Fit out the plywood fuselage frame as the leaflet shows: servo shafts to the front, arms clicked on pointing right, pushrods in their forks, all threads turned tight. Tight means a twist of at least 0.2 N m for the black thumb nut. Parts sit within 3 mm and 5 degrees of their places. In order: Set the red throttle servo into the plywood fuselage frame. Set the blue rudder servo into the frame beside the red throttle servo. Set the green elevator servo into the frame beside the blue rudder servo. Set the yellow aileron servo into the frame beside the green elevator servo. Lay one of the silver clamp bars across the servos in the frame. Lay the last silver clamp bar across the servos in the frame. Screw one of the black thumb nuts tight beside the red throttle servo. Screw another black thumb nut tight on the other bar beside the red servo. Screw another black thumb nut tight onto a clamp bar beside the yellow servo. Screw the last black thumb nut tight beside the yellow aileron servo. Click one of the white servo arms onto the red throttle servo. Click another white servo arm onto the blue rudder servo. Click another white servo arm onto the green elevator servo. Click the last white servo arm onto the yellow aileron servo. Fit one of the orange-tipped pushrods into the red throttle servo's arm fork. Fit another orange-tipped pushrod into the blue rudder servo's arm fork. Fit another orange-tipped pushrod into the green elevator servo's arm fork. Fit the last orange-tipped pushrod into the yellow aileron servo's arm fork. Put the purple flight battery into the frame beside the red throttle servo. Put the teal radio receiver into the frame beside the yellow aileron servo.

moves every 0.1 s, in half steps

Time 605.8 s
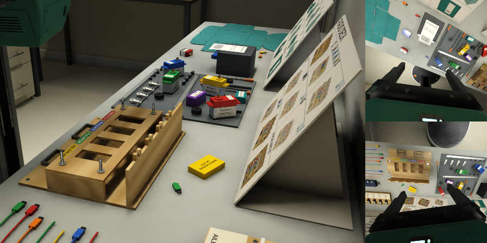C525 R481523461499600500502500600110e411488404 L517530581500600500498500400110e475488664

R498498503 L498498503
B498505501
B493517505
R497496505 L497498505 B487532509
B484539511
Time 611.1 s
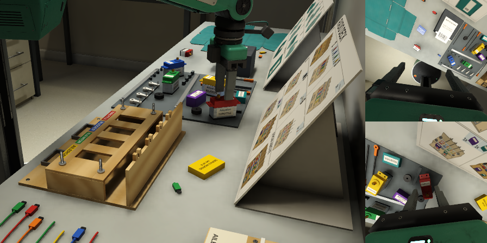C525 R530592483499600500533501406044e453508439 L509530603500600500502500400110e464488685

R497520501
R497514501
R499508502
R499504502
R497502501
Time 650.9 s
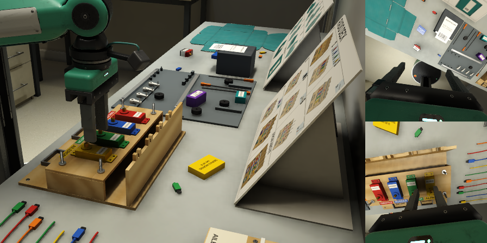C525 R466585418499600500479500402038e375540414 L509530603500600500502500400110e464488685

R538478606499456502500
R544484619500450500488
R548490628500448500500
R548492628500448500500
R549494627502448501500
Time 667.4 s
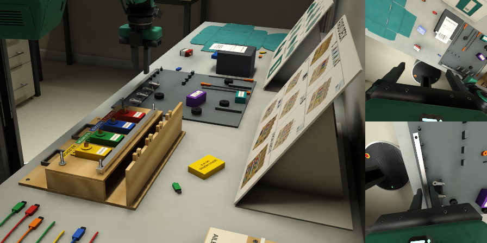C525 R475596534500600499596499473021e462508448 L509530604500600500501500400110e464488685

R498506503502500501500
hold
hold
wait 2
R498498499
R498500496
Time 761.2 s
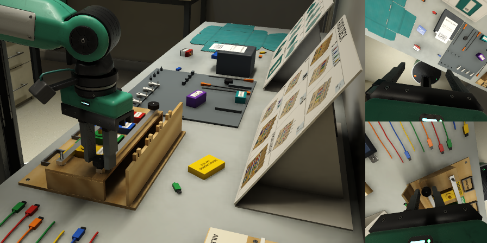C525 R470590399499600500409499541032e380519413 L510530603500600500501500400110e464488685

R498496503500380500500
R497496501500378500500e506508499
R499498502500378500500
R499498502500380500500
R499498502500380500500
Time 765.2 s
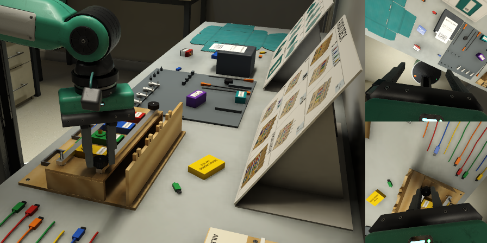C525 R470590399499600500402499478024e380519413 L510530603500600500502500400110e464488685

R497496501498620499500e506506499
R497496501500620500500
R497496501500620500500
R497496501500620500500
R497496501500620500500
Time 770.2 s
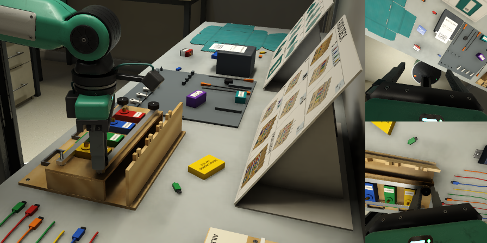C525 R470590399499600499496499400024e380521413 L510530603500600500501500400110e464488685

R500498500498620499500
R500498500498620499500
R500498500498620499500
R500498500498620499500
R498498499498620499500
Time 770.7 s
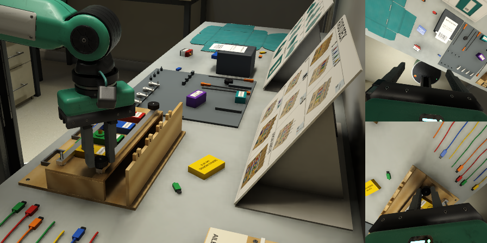C525 R470590399499600500410499457024e380520413 L510530603500600500502500400110e464488685

R498498499498620499500
R498498499498622499500
R498498499498622499500
R498498499498622499500e506508499
R498498499498620499500
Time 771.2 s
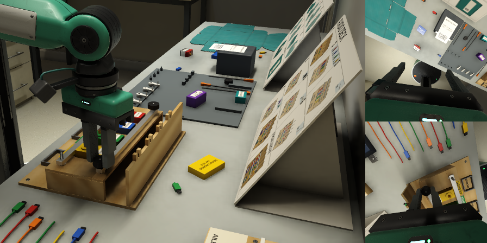C525 R470590399499600500421500561024e380520413 L510530603500600500502500400110e464488685

R498498499498620499500
R497498501498606499510
R497498501498524499508
R497496501500434500500
R497496501500390500500
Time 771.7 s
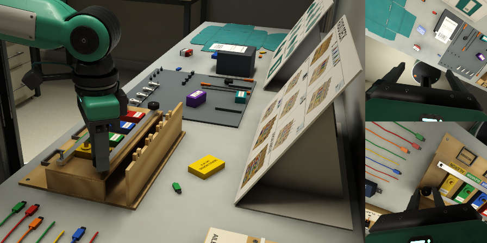C525 R470590399499600499452500588032e380519413 L510530603500600500501500400110e464488684

R499496502500380500500
R499498502500380500500e501510498
R499498502500378500500
R499496502498380499500
R496498502498380499500
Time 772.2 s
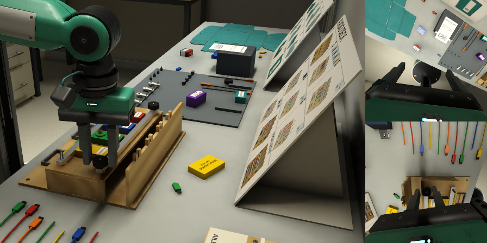C525 R470590399499600499400499499032e380520413 L510530603500600500501500400110e464488685

R498496503500380500500
R499498502499378502500
R499498502499378502500
R499498502500380500500
R499496502500380500500
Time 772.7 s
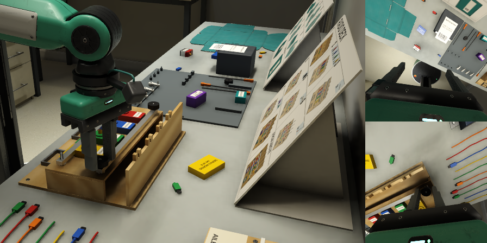C525 R470590399499600499455499411032e380519413 L510530603500600500502500400110e464488685

R497496501500380500500e503506499
R496498502500380500500
R499498502500380500500
R499496502500378500500
R499496502500378500500
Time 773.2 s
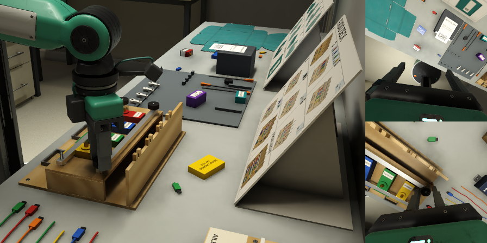C525 R470590399499600499559500419032e380520413 L510530603500600500502500400110e464488685

R496498502500380500500e501510498
R496498502500380500500
R499496502500380500500
R499498502499380502500
R499498502499380502500
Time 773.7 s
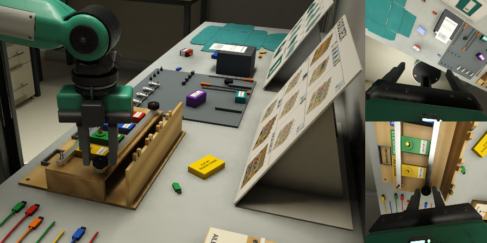C525 R470590399499600499599501515032e380520413 L510530603500600500502500400110e464488685

R498498503500380500500
R496496502500380500500
R497496501500388500500
R499496502500428500500
R499498502500472500500
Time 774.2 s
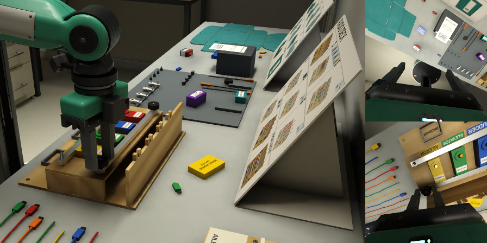C525 R470590399500600499545501589032e380520413 L510530603500600500502500400110e464488685

hold
hold
R499498502498548499487
R499498502498598499500
R499496502500620500500e503508499
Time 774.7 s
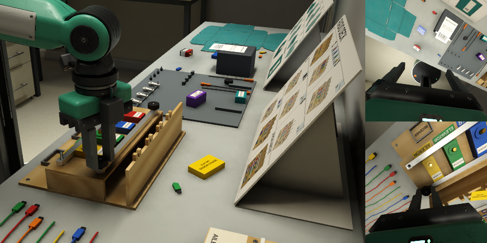C525 R470590399500600499570501571025e380519413 L510530603500600500502500400110e464488685

R497496501501620498500
R499496502501620498500
R499496502500620500492
R499496502500620500500
R499496502498620499500
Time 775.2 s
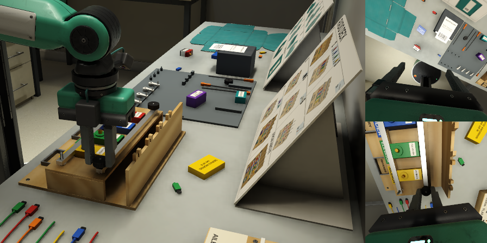C525 R470590399499600499596500471024e380520413 L510530603500600500501500400110e464488685

R499496502498620499500
R499496502500620500500e501510498
R499496502499620497500
R499496502499622497500
R499496502499622497500
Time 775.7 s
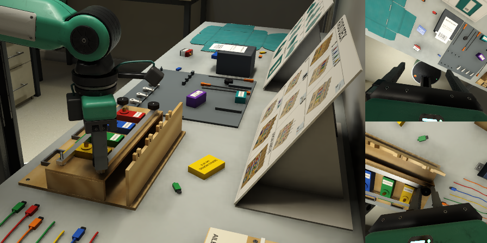C525 R470590399499600499519499402024e380520413 L510530603500600500502500400110e464488685

R500496500498620499500
R500496500498620499500
R500496500498622499500
R500496500498620499500
R498496499498620499500
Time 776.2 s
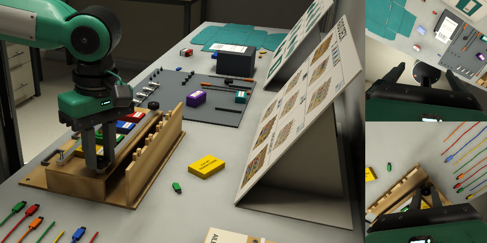C525 R470590399499600499422499438025e380520413 L510530603500600500502500400110e464488685

R497496501498622499500e503504499
R496496502501622498500
R498496503501622498500
R499496502500624500500
R499496502500624500490
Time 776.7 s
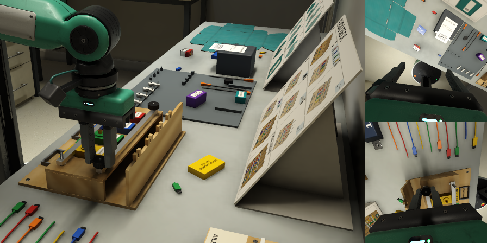C525 R470590399499600499408499540025e380519413 L510530603500600500502500400110e464488685

R499496502501614498500e506508499
R499496502501574498500
R499496502500530500500
hold
hold
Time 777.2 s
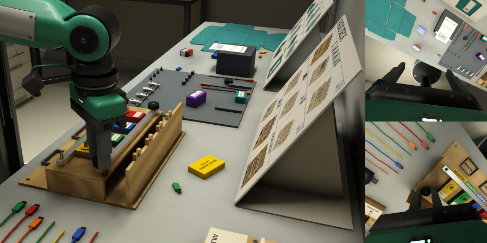C525 R470590399499600500442500581024e380520413 L510530603500600500502500400110e464488685

R499496502498502499500
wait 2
R500496500500526500500
R500496500500552500500
R500496500499562497500
R498496499499560497500
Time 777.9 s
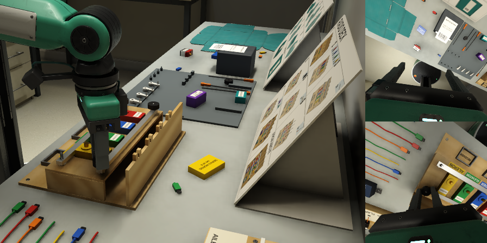C525 R470590399499600500466500594025e380520413 L510530603500600500502500400110e464488685

R498496499498542499500
hold
hold
hold
R498496499500502500510
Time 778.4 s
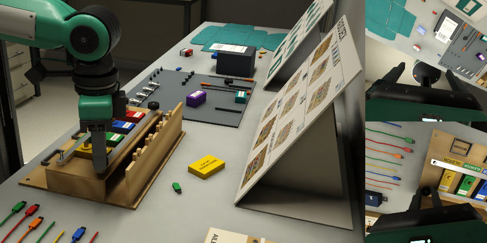C525 R470590399499600499483500599024e380519413 L510530603500600500502500400110e464488685

R498496499500502500507
hold
hold
R498490503
R498478503
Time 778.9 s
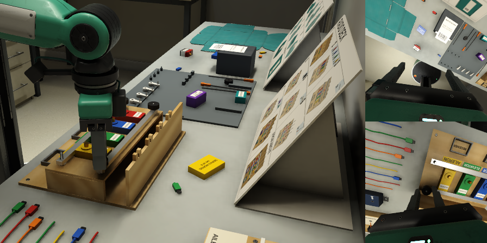C525 R470589399499600500484500599031e380519413 L510530603500600500502500400110e464488685

R503470511498492499500
R511470528498476499500
R521476553500454500500
R531480576500434500500
R541482593500416500500
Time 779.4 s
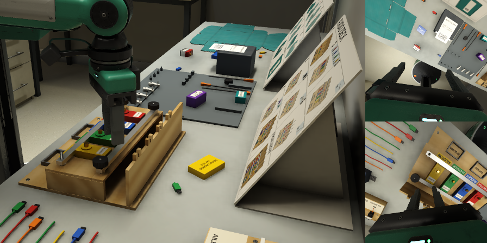C525 R476583411500600499448501586031e382521412 L510530603500600500502500400110e464488685

R549484608499404502500
R552488617499396502500
R555490621500392500500
R556492619500392500505e587544507
R554496618500394500500
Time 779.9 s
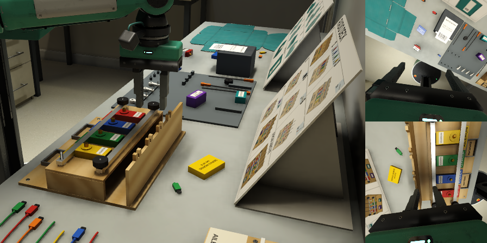C525 R490581441499600498400500507036e400531413 L510530603500600500501500400110e464488685

R556496619500394500500
R556500619499392502500
R557500617499392502500
R555500616500394500500
R555502616500392500500e603526550
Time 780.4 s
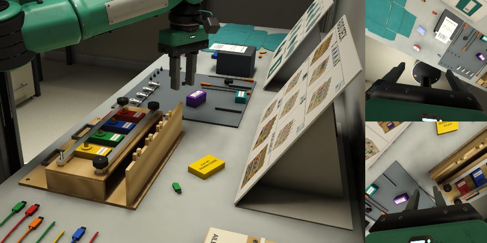C525 R506581472499600498439498421036e427542421 L510530603500600500502500400110e464488685

R556504619500392500500
R557504617500394500500
R555506616500394500500
R555508616500392500500
R555510616500392500500
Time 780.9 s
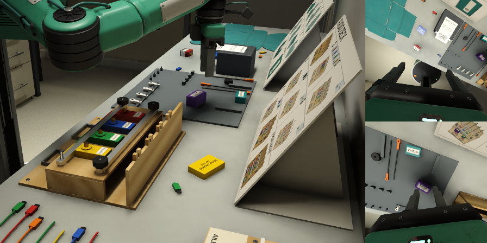C525 R521584502500600498531498405036e453547439 L510530603500600500502500400110e464488684

R554512618500394500500
R554518618500394500500
R550522613500396500500
R547526607502400501500
R541528593502414501500
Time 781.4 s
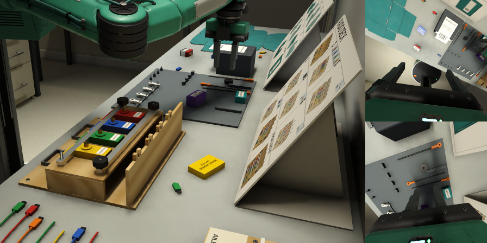C525 R535590532499600499595501469036e472548463 L510530604500600500502500400110e464488685

R532532574501432498500
R522532549501454498500
R510530525501474498500
R504520509
R499508502500496500500
